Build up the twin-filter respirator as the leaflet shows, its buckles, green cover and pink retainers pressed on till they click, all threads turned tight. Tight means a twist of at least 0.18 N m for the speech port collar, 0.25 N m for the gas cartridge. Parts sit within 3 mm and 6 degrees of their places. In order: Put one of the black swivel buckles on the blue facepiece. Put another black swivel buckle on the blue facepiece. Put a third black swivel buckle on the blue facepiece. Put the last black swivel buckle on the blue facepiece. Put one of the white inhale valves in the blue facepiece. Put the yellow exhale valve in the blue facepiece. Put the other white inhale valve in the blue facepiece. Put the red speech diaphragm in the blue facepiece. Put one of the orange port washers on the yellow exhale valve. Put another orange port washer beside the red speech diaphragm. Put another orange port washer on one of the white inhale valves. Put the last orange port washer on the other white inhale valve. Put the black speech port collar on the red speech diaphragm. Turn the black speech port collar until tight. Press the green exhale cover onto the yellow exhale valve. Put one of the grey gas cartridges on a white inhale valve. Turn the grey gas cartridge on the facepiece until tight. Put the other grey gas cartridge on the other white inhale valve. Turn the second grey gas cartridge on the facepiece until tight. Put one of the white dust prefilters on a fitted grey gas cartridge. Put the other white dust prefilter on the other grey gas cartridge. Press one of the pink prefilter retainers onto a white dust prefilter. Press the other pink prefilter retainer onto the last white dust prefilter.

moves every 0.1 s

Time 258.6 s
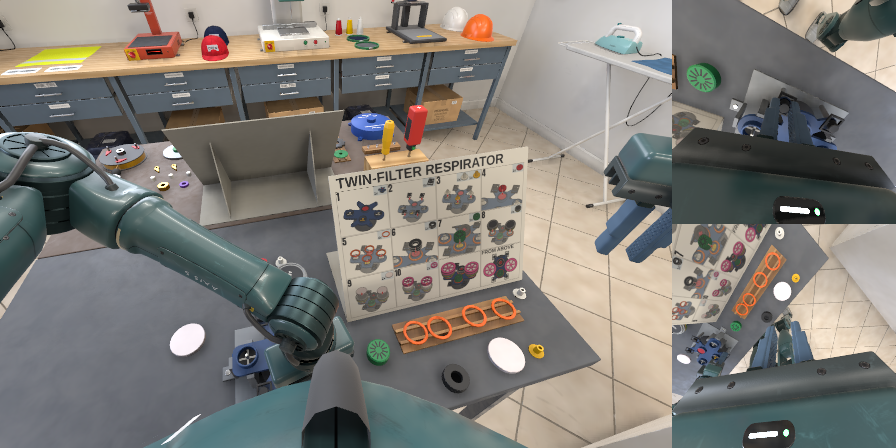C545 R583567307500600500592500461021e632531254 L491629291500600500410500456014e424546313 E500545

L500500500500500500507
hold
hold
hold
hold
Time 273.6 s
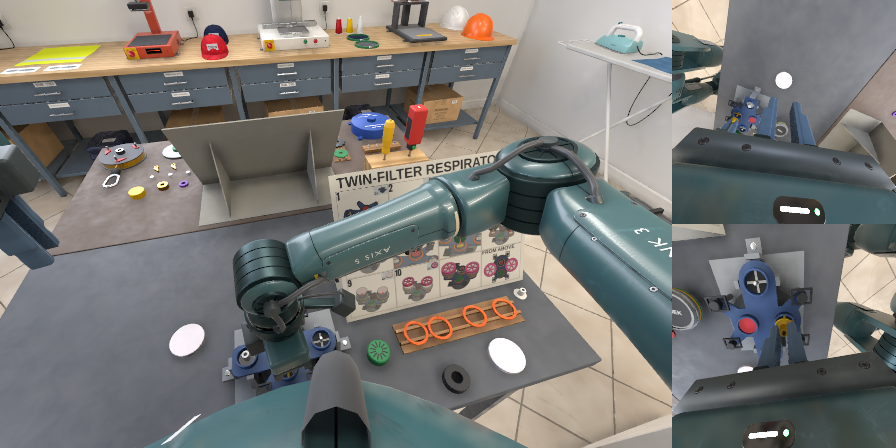C545 R481619297500600501538500407011e553548314 L416567305500600500459500591018e367531252 E500545

R495512500
R500507500
R501503500
R501500500499500500500
R500500500
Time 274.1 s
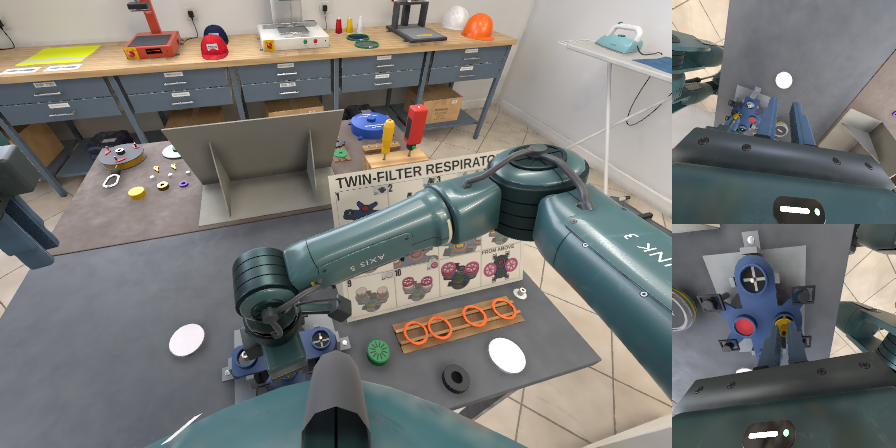C545 R481622297500600500538500408011e552550313 L416567305500600500459500591018e367531252 E500545

hold
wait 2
R499502500
R498504499
R499506499
R500506499
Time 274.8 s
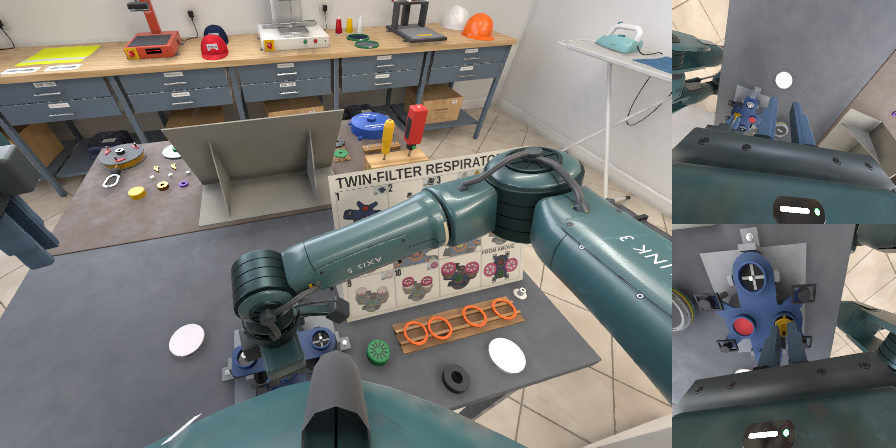C545 R480623297500600500538500408011e551551313 L416567305500600500459500591018e367531252 E500545

R500506500
R500506500
R500507500
R500506500
R500504500
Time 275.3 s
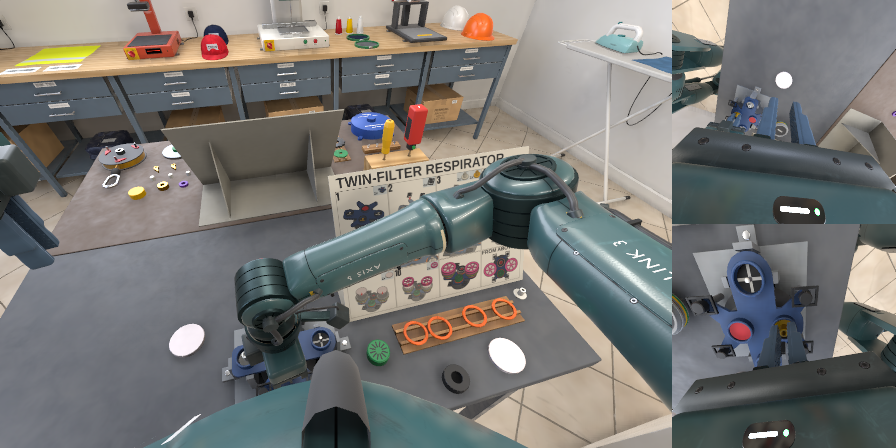C545 R480627297500600500538500408011e551553313 L416567305500600500459500591018e367531252 E500545

hold
hold
R500500500
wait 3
R500500500500500500510
R500500500500500500507
hold
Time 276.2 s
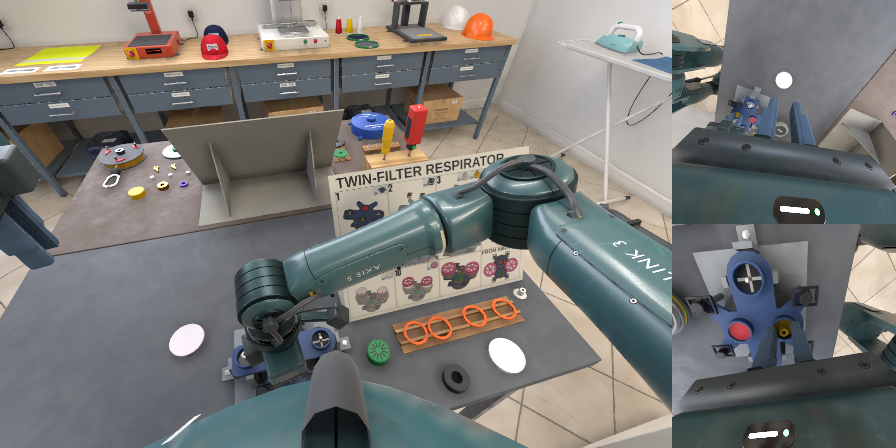C545 R480627297500600500538500408021e551553313 L416567305500600500459500591018e367531252 E500545

hold
hold
hold
hold
hold
R500493500
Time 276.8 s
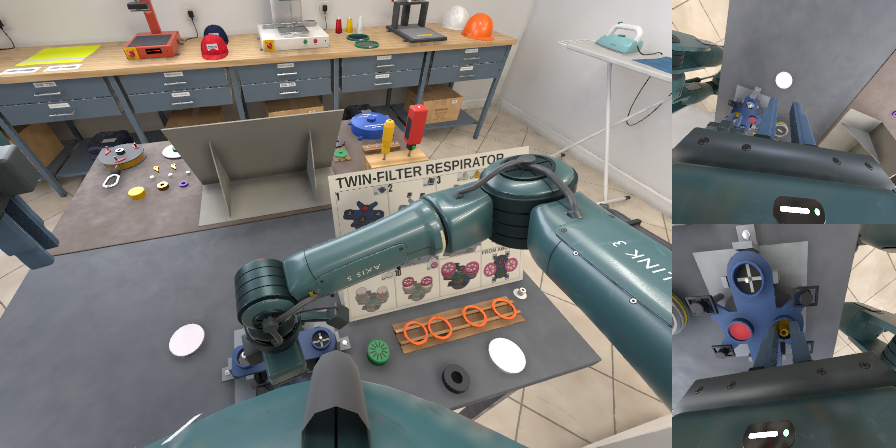C545 R480626296500600500538500408018e551553313 L416567305500600500459500591018e367531252 E500545

R503485501500499500508
R515481506500494500500
R530482511500489500500
R545489516500487500500
R555495520500486500500
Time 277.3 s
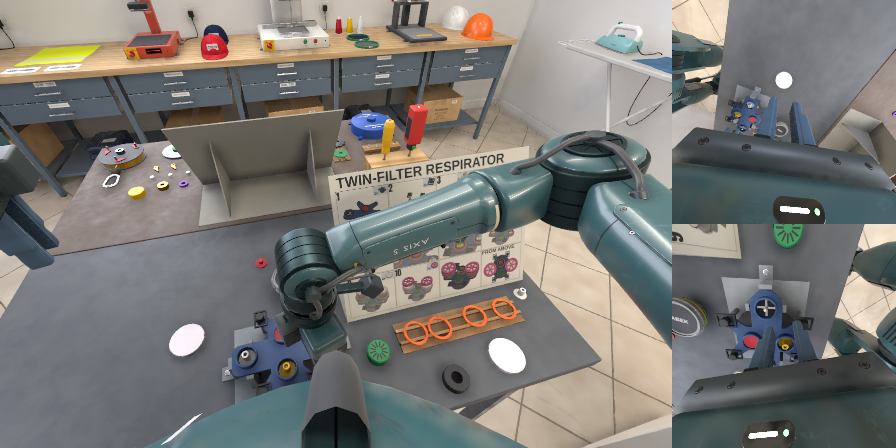C545 R495619302500600500552500415026e563547314 L416567305500600500459500591018e367531252 E500545

R558500521500487500500
R558502521500487500500
R559503522500487499500
R559503522500487499500
R558504521500487500500
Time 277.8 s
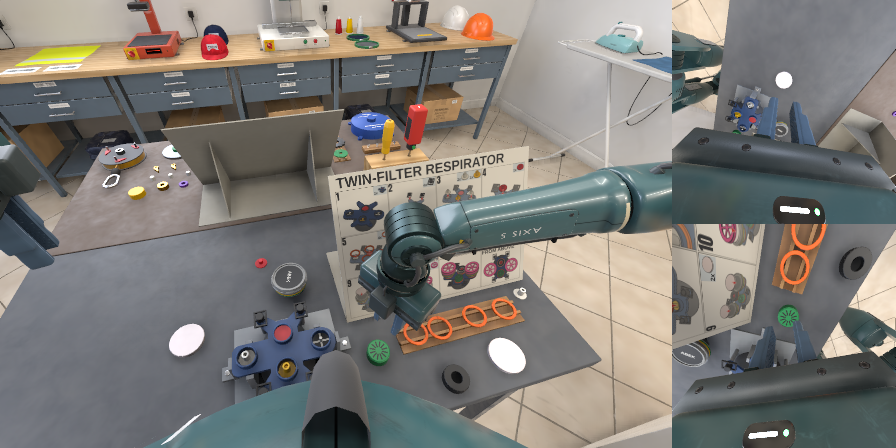C545 R525620313500600500570500429026e594543305 L416567305500600500459500591018e367531252 E500545

R558504521500486500500e545491471
R559503522501486500500
R558503521501486499500
R559504521500486499500
R558504521500487499500
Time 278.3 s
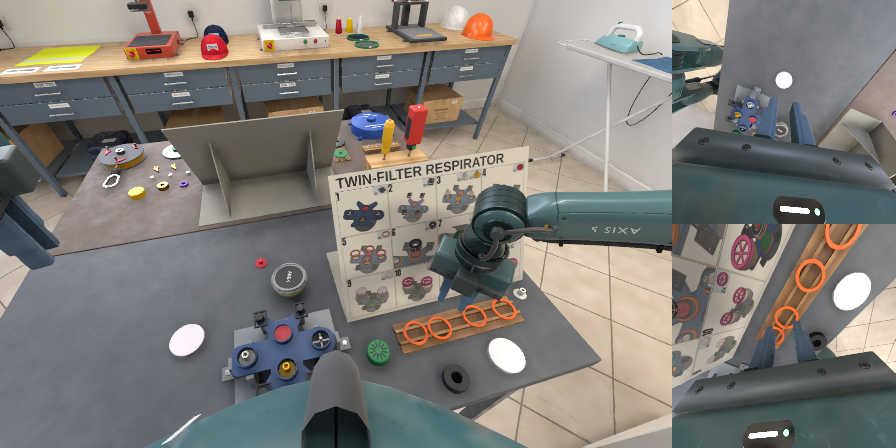C545 R557621324500600500586500449026e615540288 L416567305500600500459500591018e367531252 E500545

R558503522500487500500
R558503522500487500500
R559504522500486499500e514499481
R559506521501486499500e510499485
R556507521501487500500
